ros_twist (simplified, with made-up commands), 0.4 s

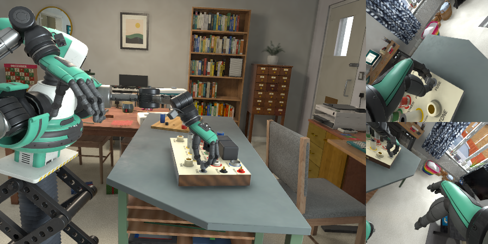R 343 -328 286, 1 0 -100, 100 0 1, 96, tips 15 -12 123, 21 106 124, 4 106 125, -13 107 122, -28 104 102. L 631 -40 82, -1 0 -100, -96 29 2, 14, tips 16 -33 124, 24 -61 125, 7 -61 125, -10 -41 58, -22 -41 52. Base. Camera 675 -904 433, -13 96 -24, 99 15 5

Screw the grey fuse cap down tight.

right_twist: {linear: {x: 0.000, y: 0.000, z: 0.000}, angular: {x: 0.00, y: 0.00, z: 0.00}}
right_gripper: {position: 0.096}
right_thumb: {thumb_x: 0.000, thumb_y: 0.000, thumb_z: 0.000}
right_index: {index_x: 0.000, index_y: 0.000, index_z: 0.000}
right_middle: {middle_x: 0.000, middle_y: 0.000, middle_z: 0.000}
right_ring: {ring_x: 0.000, ring_y: 0.000, ring_z: 0.000}
right_little: {little_x: 0.000, little_y: 0.000, little_z: 0.000}
left_twist: {linear: {x: 0.003, y: 0.000, z: 0.004}, angular: {x: -0.02, y: 0.00, z: -1.90}}
left_gripper: {position: 0.000}
left_thumb: {thumb_x: 0.000, thumb_y: 0.000, thumb_z: 0.000}
left_index: {index_x: 0.000, index_y: 0.000, index_z: 0.000}
left_middle: {middle_x: -0.002, middle_y: 0.000, middle_z: -0.002}
left_ring: {ring_x: -0.002, ring_y: -0.002, ring_z: -0.004}
left_little: {little_x: 0.000, little_y: 0.000, little_z: 0.000}
cmd_vel: {linear: {x: 0.000, y: 0.000}, angular: {z: 0.000}}
